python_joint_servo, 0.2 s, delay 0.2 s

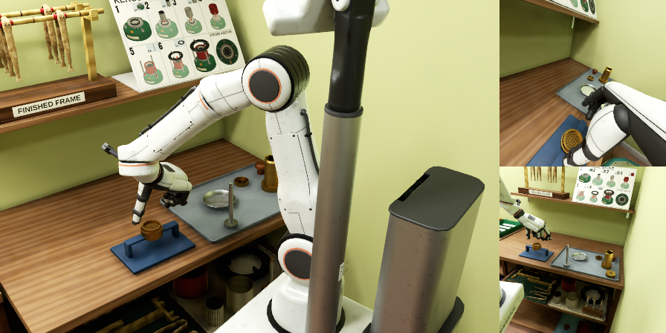R joints -12 9 123 -72 61 126, 585 -44 141, 32 0 -95, 5 -100 2, 102, tips 21 -4 178, 29 140 180, 7 99 169, -14 57 94, -30 55 84. Torso joints 471. Base. Camera -371 759 923, 54 -69 -47, -78 -62 2
arm.servo_j([-0.209, 0.156, 2.149, -1.253, 1.065, 2.204])
arm.gripper.move(0.102)
arm.move_thumb(0.021, -0.004, 0.178)
arm.move_index(0.029, 0.140, 0.180)
arm.move_middle(0.007, 0.099, 0.169)
arm.move_ring(-0.014, 0.057, 0.094)
arm.move_little(-0.030, 0.055, 0.084)
torso.move(0.471)
base.move(0.000, 0.000, 0.000)

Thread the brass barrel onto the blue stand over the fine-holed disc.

arm.gripper.move(0.136)
arm.move_thumb(0.021, -0.015, 0.176)
arm.move_index(0.034, 0.149, 0.177)
arm.move_middle(0.009, 0.149, 0.178)
